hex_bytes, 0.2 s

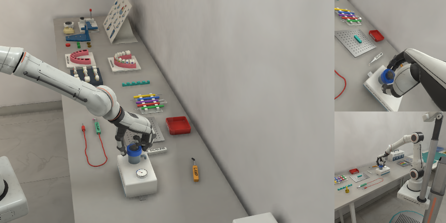R -97 897 1186, -1 100 1, 85 1 52, 61, tips 22 25 176, 34 108 178, 9 107 178, -14 57 93, -31 56 84. Base. Camera 1028, 2 52 85, 100 -3 0

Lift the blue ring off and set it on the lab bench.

8007FA8037F78149908D5800800800800800800800800800800800800800800800800800800
